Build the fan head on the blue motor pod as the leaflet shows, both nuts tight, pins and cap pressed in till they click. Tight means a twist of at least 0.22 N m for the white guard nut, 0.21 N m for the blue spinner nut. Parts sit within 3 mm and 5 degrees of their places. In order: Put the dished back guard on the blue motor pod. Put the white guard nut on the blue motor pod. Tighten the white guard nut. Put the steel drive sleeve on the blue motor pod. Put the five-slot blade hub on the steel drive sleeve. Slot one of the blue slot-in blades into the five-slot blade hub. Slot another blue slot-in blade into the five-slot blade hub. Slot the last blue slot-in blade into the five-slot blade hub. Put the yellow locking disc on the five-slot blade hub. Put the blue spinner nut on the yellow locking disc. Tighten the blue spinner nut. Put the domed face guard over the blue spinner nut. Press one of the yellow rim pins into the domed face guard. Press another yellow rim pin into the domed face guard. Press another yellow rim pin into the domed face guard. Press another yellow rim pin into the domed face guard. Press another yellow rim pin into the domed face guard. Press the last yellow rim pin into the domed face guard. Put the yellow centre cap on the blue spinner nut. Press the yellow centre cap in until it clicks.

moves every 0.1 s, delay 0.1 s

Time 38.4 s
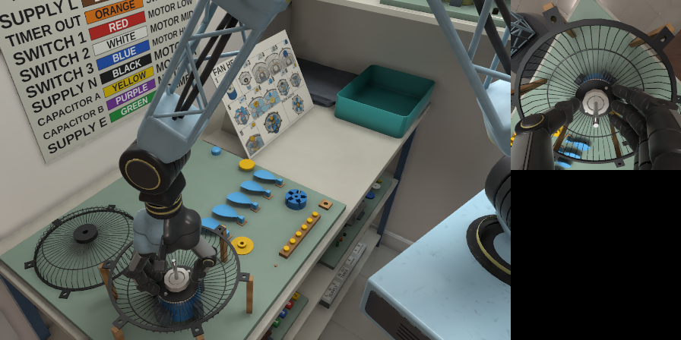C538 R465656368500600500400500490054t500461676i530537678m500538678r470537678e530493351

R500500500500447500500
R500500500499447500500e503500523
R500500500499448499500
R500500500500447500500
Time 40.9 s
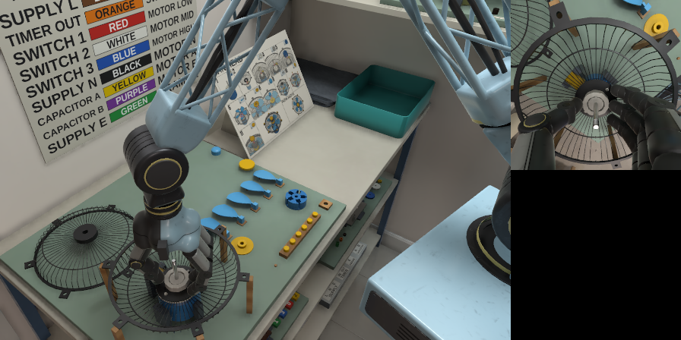C538 R465657368500600500600500506044t500465676i530533678m500533678r470532678e534500395

R500500500500514500500t500510497i500497499m500494499r500496499
R501500500500526500500t500517495i500493499m500490498r500493498
R501500500500539500500i500494498m500490497
R501500500500549500500i500494499m500488497r500494499e497491471
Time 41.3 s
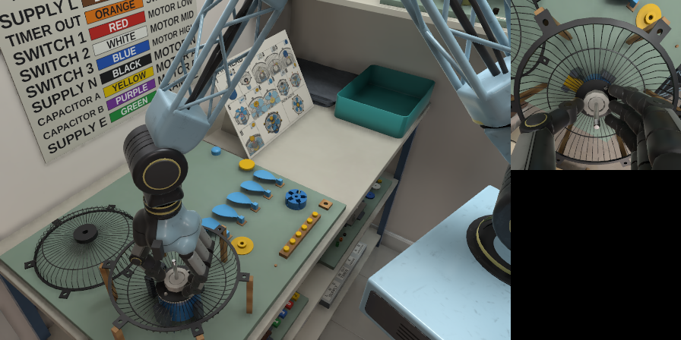C538 R465657368500600500599500486041t500468675i530529677m500533678r470527677e534499392

R501500500501553500500t500513497i500498500m500488498r500497500
R501500499501553500500t500510497m500490498r500500501
R502500499500553500500t500508499i500502501m500491499r500502501
R501500499500554500500t500505499i500503501m500492499r500503501
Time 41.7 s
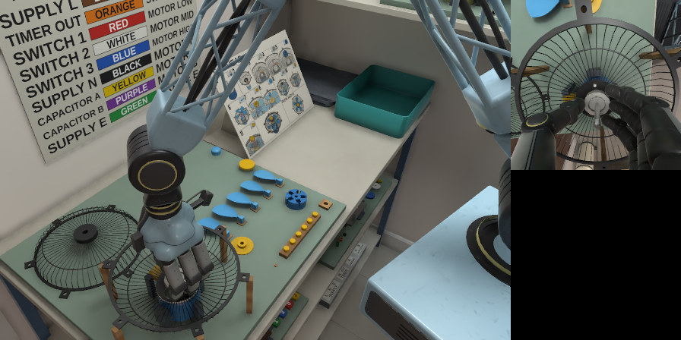C538 R465657368500600500563500423041t500469675i530524676m500534678r470522677e533495381

R501500498500554500500t500503499i500504501m500494499r500504500
R501500499500553500500
R500500499500553500500t500502499i500503500m500495499r500503500
R500500500500554500500t500504499i500501500m500494498
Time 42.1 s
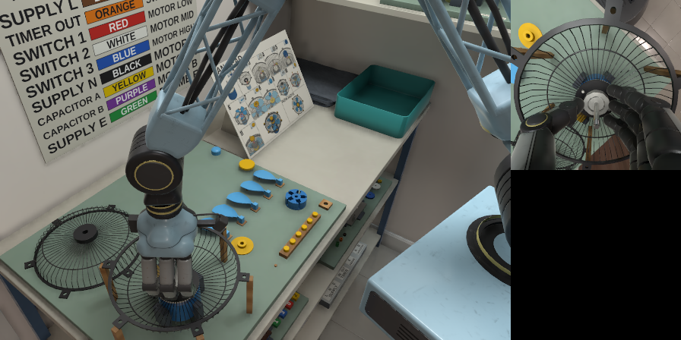C538 R465657368500600500489500401042t500468676i530527677m500533679r470526677e532494371

R500500500500553500500t500506499m500493499r500499501e496499472
R500500500500553500500t500510498i500498500m500492499r500498500
R500500500500553500500i500497499m500492498r500497499
R500500500500553500500m500491498
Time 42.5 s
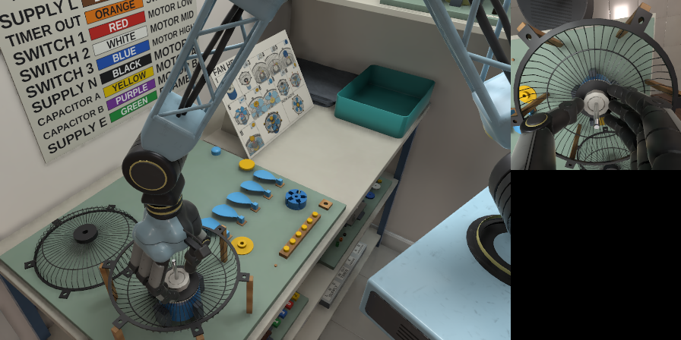C538 R465657368500600499421499438042t500468676i530528677m500533679r470527678e530493359

R499500500500553500500t500507498i500499500m500493498
R499500500500553500500t500506499i500501501r500501501
R499500500500553500500t500505499m500494499
R499500500500552500500i500501500
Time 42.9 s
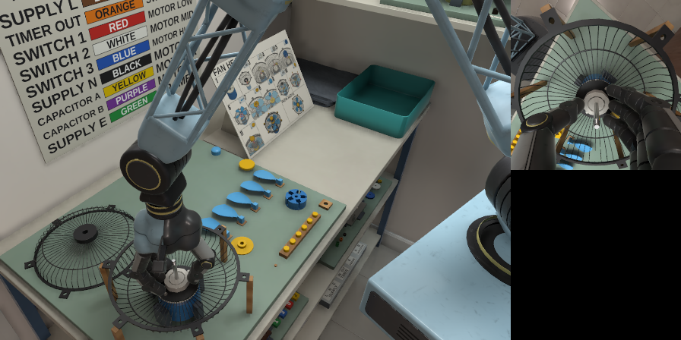C538 R465657367500600499401500513041t500468676i530527677m500533678r470525677e529494350

R500500500501552500500t500505499i500501500r500501500e496505470
R500500500501553500500t500504499m500495499
R500500500500553500500i500501500r500501500
R500500501500553500500i500501500
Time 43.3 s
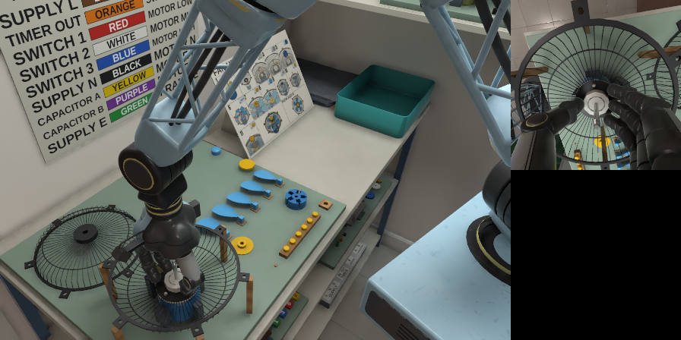C538 R465657367500600499439500579042t500468676i530528677m500533679r470526677e528496338

R500500501500552500500
R500500500501551500500t500505499m500494499e496510470
R500500501501550500500t500506499
R500500500500550500500i500499500
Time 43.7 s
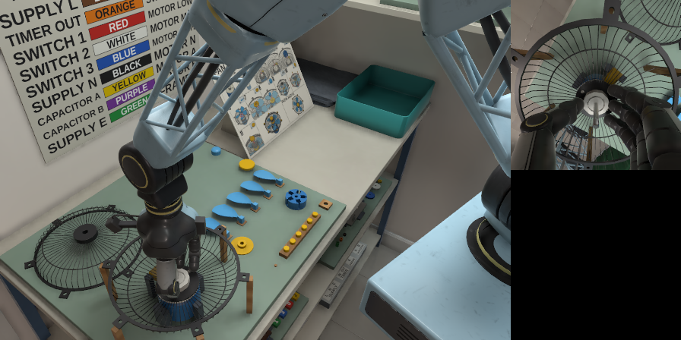C538 R465657367500600499512501599042t500467676i530529678m500532679r470527678e527499327

R501500501500549500500
R501500501500549500500t500504499e496514471
R500500500501548500500i500501500
R500501500501548499500t500504499m500496499
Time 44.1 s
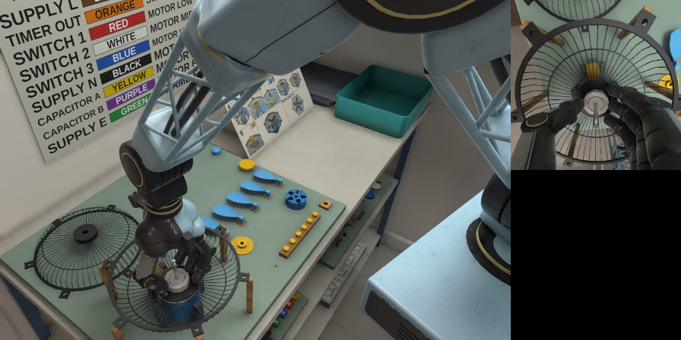C538 R465657367499600499576502565041t500468676i530528677m500532679r470527678e525504316

R501501500500548500500t500503499r500501500
R501500500500547500500
R501500500500545500500m500495498
R500501500500539500500t500504499
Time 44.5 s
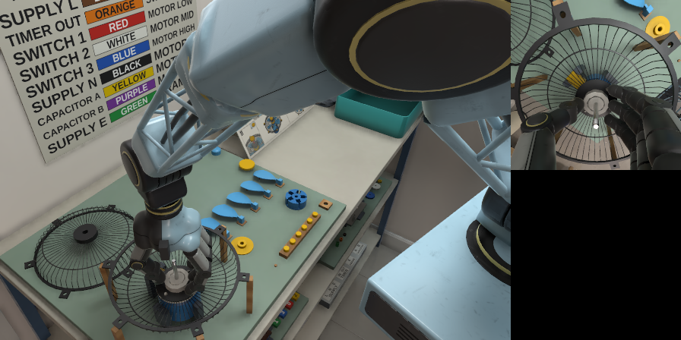C538 R465657367499600499600501500041t500467676i530529678m500532679r470527678e524510306

R500501500500531500500t500505499i500499500m500495499r500499500e496514483
R500500500500518500500
R500500500
Rm500494499
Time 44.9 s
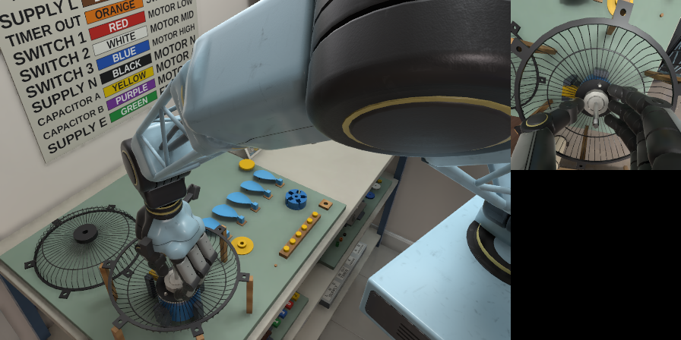C538 R465657367499600499590500456040t500468676i530529678m500532678r470527678e523515299

hold
Rt500503499m500496499
Rt500501500m500499500
Rt500499500m500501500
R500500500i500501500r500501500
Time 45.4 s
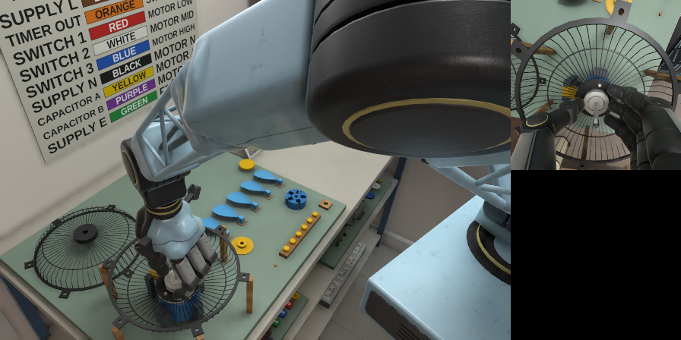C538 R465657367499600499590500455041t500468676i530528678m500532678r470527678e523515299

R501500500500497499500t500499500i500502500m500501500r500502500
R501500500500485499500t500498500m500501500
R500500501500473500500t500496500i500504500m500504500r500504500
R500499501500463500500t500492500i500507500m500506500r500508500
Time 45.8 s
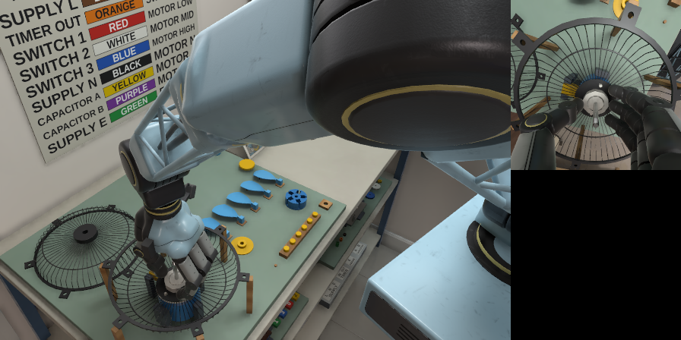C538 R465657367500600499595500469044t500466676i530530678m500533678r470529678e523514300

R501499500500456500500t500494500m500504500r500508500e504485520
R500499500500453500500
R500500500500453500500t500499500i500502501
R500500500499452500500e504486525
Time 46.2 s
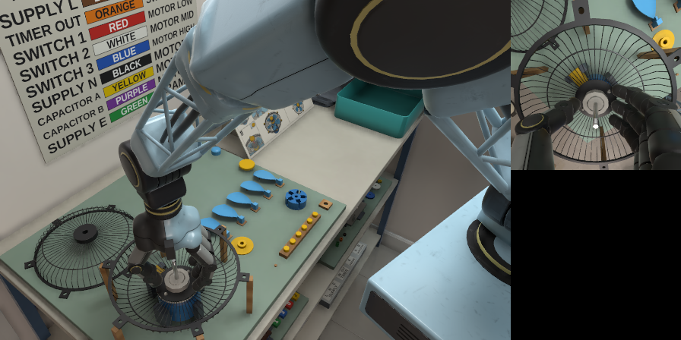C538 R465657367500600500594500533054t500460676i530536678m500538678r470537678e524508309

R501500500499452500500i500501500
R500499500500452500500
R500499500500451500500
R500500500500450500500
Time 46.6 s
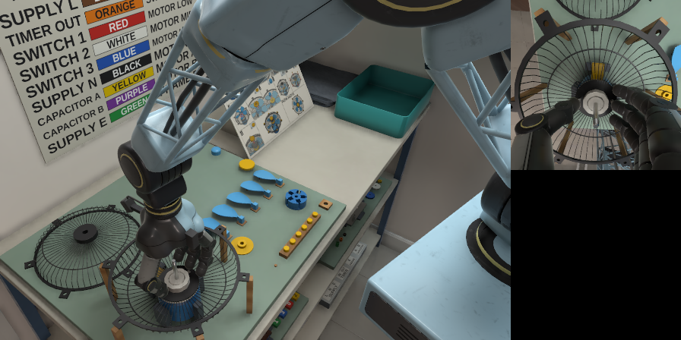C538 R465657367500600500549500587054t500460676i530537678m500538678r470537678e526502319

R500500500500450500500e503490525
R501499500499449500500
R501499500499448500500
R501500501500448500500e504493525
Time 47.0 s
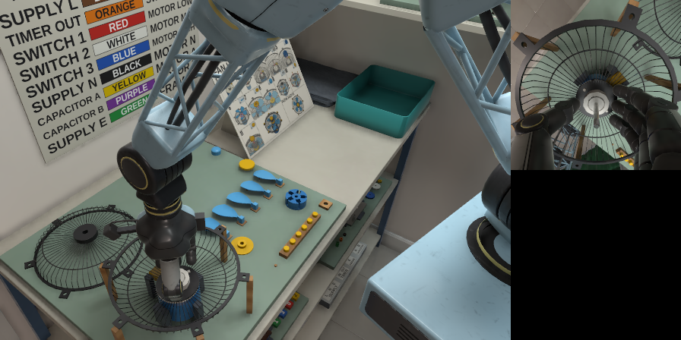C538 R465657367500600499476501597054t500460676i530537678m500538678r470537678e527497331

R500500501500448500500
R500499500499447500500
R500499501499447500500e503495525
R500499501500448500500
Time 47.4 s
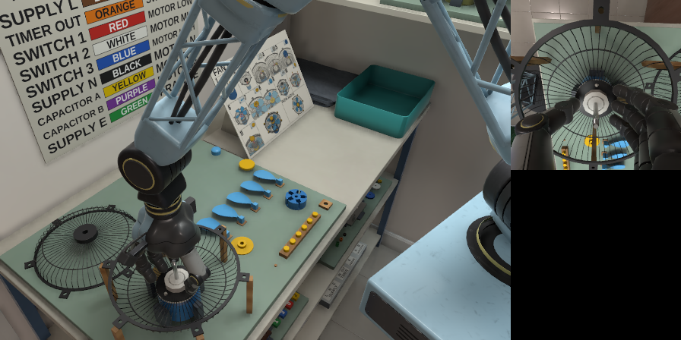C538 R465657368500600499414500551054t500460676i530537678m500538678r470537678e528495342

R500500499500447500500
R500500500500447500500
R501500501500448500500
R501500500500448500500
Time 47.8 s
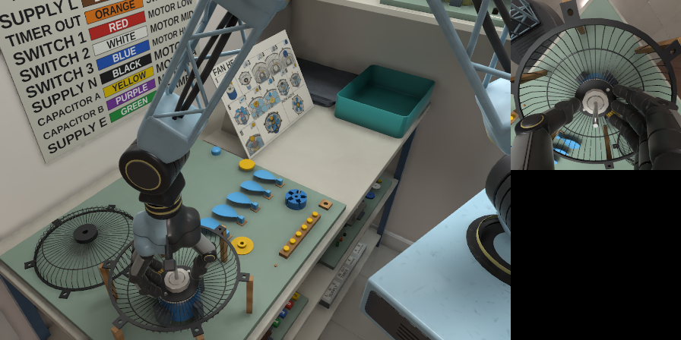C538 R465657368500600500403500475054t500460676i530537678m500538678r470537678e530493352

R500500500499447500500
R500500500499447500500e503501523
R500500500500447500500
R500500499500447500500
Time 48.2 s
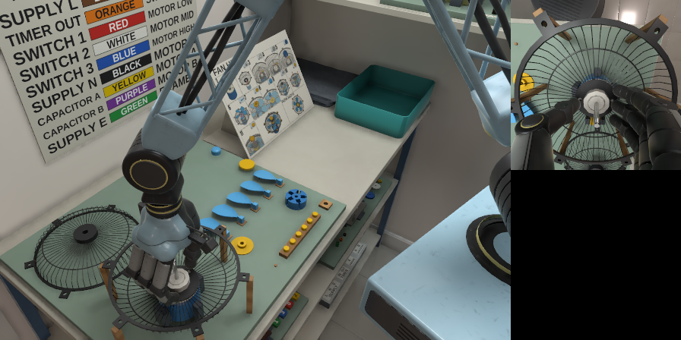C538 R465657368500600499450499413054t500460676i530537678m500538678r470537678e531493363

R500500501500448500500
R501500501500448500500
R501500500500447500500
R500500500500447500500
